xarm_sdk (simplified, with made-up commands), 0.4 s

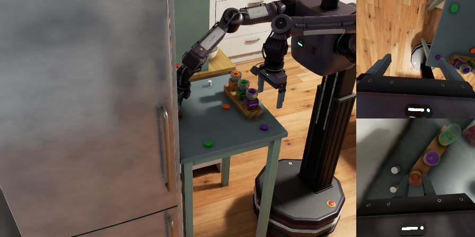R 675 -233 931, 14 -20 -97, -81 -59 0, 28. L 489 217 1194, 0 0 -100, 0 -100 0, 110. Base. Camera 1314 1222 2058, -32 -73 -60, -91 42 -3
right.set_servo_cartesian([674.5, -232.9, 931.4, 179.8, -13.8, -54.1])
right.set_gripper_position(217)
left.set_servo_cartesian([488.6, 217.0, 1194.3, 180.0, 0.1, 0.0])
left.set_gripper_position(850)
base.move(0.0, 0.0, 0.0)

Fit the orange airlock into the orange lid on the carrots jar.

right.set_servo_cartesian([644.1, -235.4, 967.0, 179.8, -13.9, -57.4])
right.set_gripper_position(1)
left.set_servo_cartesian([488.4, 217.2, 1194.5, 180.0, 0.1, 0.0])
base.move(0.0, -0.2, 0.0)
